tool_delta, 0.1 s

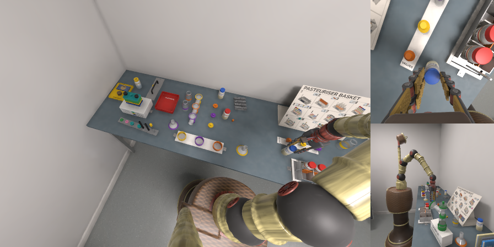R 658 794 259, 0 100 1, 22 0 -98, 36. Base. Camera 896, 0 88 47, 100 0 0

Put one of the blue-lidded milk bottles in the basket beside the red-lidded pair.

R500500500500500500495 B500500500
